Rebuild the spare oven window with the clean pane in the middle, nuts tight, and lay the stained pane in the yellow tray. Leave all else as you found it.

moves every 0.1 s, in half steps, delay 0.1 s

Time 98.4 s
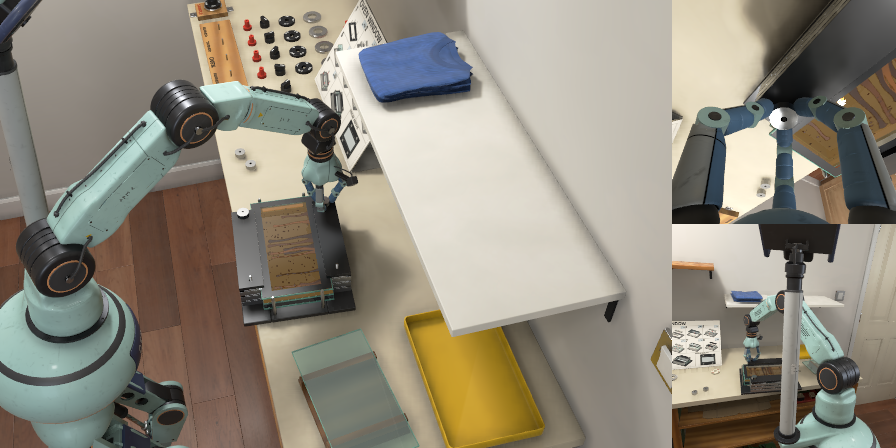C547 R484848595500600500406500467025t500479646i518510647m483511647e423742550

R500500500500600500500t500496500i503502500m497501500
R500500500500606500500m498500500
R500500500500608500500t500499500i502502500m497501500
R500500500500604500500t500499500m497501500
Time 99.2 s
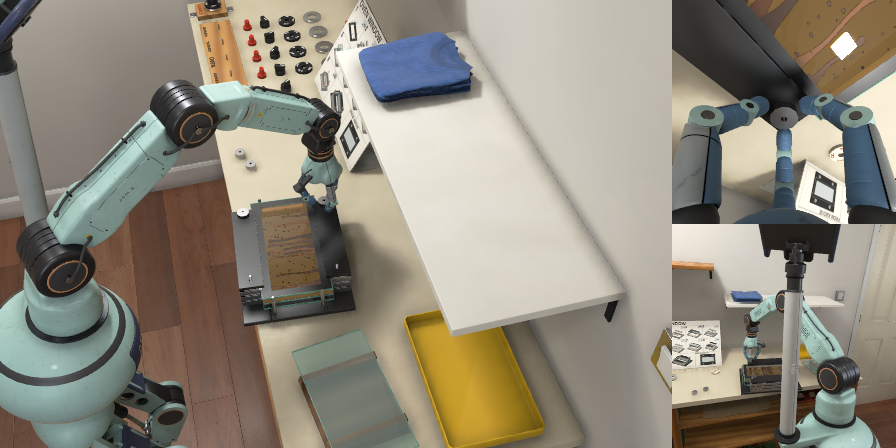C547 R484848595500600500465500594036t500474646i523513647m478513647e423742550

R500500500500606500500
R500500500500606500500
R500500500500608500500
R500500500500606500500
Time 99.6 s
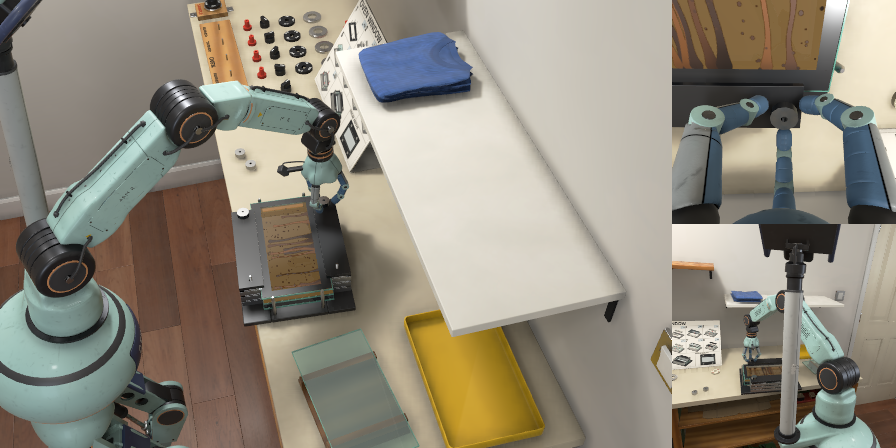C547 R484848595500600500543500590037t500473647i523513647m478513647e423742550

R500500500502606500500
R500500500502606500500
R500500500500606502500
R500500500500606502500
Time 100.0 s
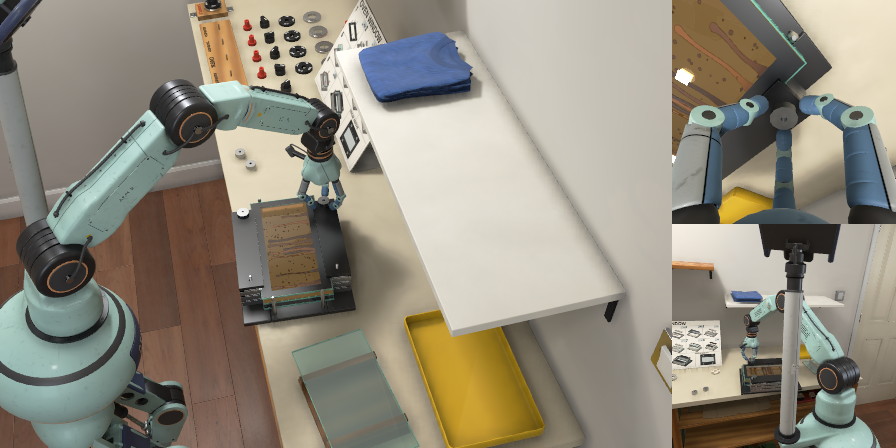C547 R484848595500600500595500531037t500473647i523513647m478513647e423742550

R500500500500606500500
R500500500500598500500
R500500500500560500500
hold
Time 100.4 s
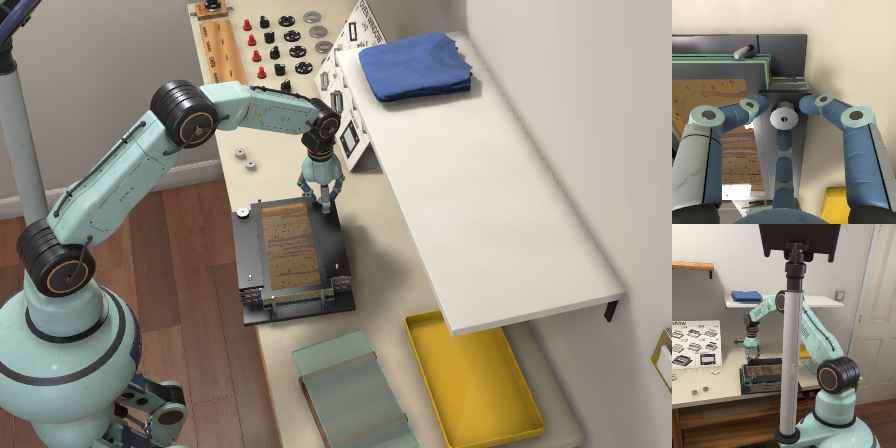C547 R484848595500600500591500459037t500473647i523513647m478513647e423742550

hold
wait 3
R500502500
hold
hold
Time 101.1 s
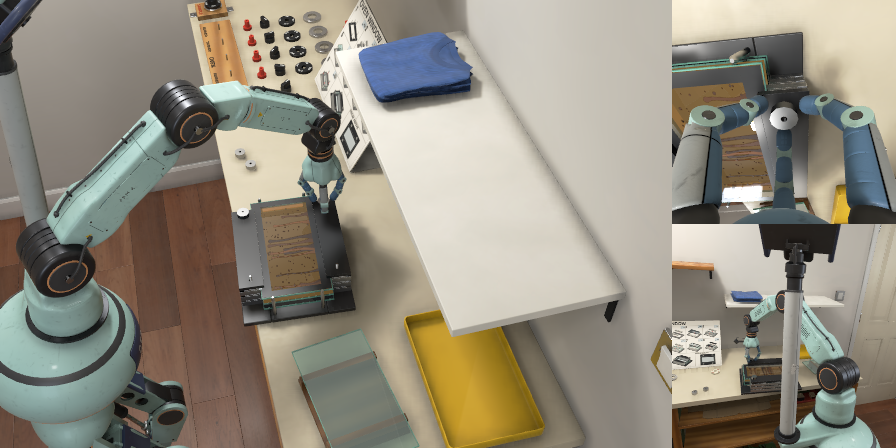C547 R484848595500600500590500457037t500473647i523513647m478513647e423742550

hold
Rt500506500i496498500m505497500
hold
R500500500500498500500t500506500i496497500
R500500500500490500500t500506500i496497500m505497500
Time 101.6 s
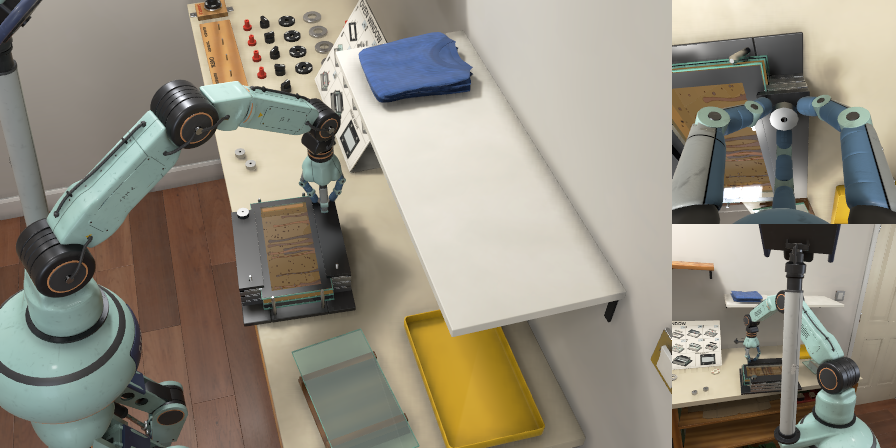C547 R484848595500600500590500457028t500478647i520512647m481511647e423742550

R500498500500454500500t500501500i496497500m501499500
R500498500500416500500t500504498i496498498m505497498
R500498500500400500500t500510495i489494494m513493493
R500498500500396500500t500516492i483489490m520490489
